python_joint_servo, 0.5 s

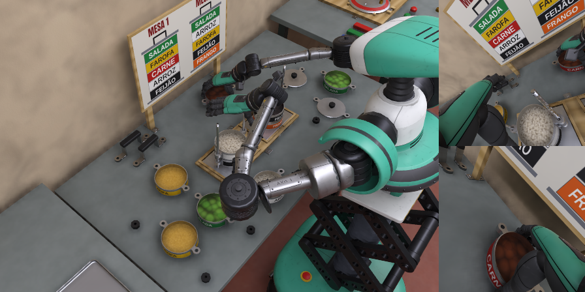R joints 79 19 -84 64 -128 43 -146, 679 -13 18, 8 5 -100, 92 38 9, 96, tips 15 -12 122, 21 112 120, 4 109 125, -13 106 122, -28 104 102. L joints 83 61 -69 136 46 -97 82, 461 177 195, 11 2 -99, -96 -25 -11, 96, tips 15 31 112, 21 -129 108, 4 -126 113, -13 -124 110, -29 -118 92. Torso joints 217. Base. Camera -116 944 1201, 41 -50 -76, -77 -64 0
right.servo_j([1.387, 0.327, -1.468, 1.118, -2.240, 0.758, -2.544])
right.gripper.move(0.096)
right.move_thumb(0.015, -0.012, 0.122)
right.move_index(0.021, 0.112, 0.120)
right.move_middle(0.004, 0.109, 0.125)
right.move_ring(-0.013, 0.106, 0.122)
right.move_little(-0.028, 0.104, 0.102)
left.servo_j([1.448, 1.062, -1.197, 2.379, 0.805, -1.686, 1.431])
left.gripper.move(0.096)
left.move_thumb(0.015, 0.031, 0.112)
left.move_index(0.021, -0.129, 0.108)
left.move_middle(0.004, -0.126, 0.113)
left.move_ring(-0.013, -0.124, 0.110)
left.move_little(-0.029, -0.118, 0.092)
torso.move(0.217)
base.move(0.000, 0.000, 0.000)

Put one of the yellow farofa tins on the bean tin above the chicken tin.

right.servo_j([1.492, 0.435, -1.435, 1.450, -2.220, 0.959, -2.447])
right.gripper.move(0.092)
right.move_thumb(0.012, -0.002, 0.124)
right.move_index(0.021, 0.105, 0.122)
right.move_middle(0.004, 0.099, 0.126)
right.move_ring(-0.012, 0.100, 0.123)
left.servo_j([1.412, 1.604, -0.993, 2.392, 1.307, -1.148, 0.717])
left.move_index(0.021, -0.124, 0.112)
left.move_middle(0.004, -0.125, 0.113)
left.move_ring(-0.013, -0.125, 0.110)
left.move_little(-0.029, -0.120, 0.089)
